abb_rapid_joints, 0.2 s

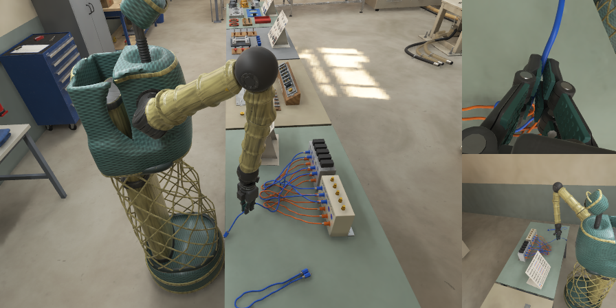R joints 132 28 -11 139 43 15 77, 416 -368 111, -1 1 -100, -55 84 1, 5. Torso joints 835. Base. Camera 307 -1196 1141, 4 76 -65, 99 -10 -5
MoveAbsJ [132.3,28.1,-10.5,138.6,42.8,14.7,76.8], vmax, fine, tool0;
g_MoveTo 4.9;
Set_torso [835.2];
Set_base [0.0,0.0,0.0];

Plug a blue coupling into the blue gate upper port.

MoveAbsJ [132.2,25.0,-14.5,134.6,39.0,7.8,70.4], vmax, fine, tool0;
g_MoveTo 0.0;
Set_base [-0.1,0.0,0.0];
